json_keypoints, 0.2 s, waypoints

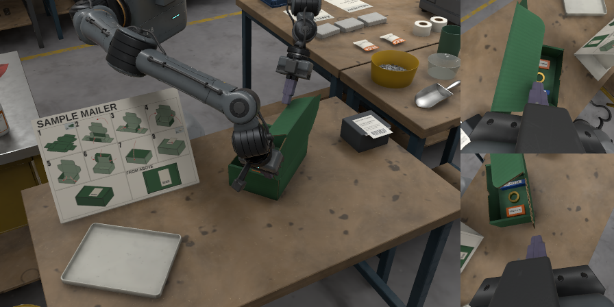R 633 -286 189, -5 54 -84, 100 9 0, 0. L 539 -8 228, 5 -55 -83, -100 -9 1, 0. Base. Camera 1081 -1152 1002, -43 66 -61, 85 53 -2
{"right": {"points": [638.3, -351.1, 289.4, 622.8, -287.0, 188.6, 642.8, -285.2, 188.6]}, "left": {"points": [533.8, 57.8, 327.6, 529.2, -9.2, 227.7, 549.2, -7.4, 227.6]}, "base": [0.0, 0.0, 0.000]}

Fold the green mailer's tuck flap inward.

{"right": {"points": [638.4, -351.4, 289.6, 622.8, -287.2, 188.9, 643.0, -285.5, 188.9]}, "left": {"points": [540.2, 59.8, 313.9, 536.0, -6.9, 213.7, 555.9, -5.1, 213.7]}, "base": [0.0, -0.1, 0.000]}
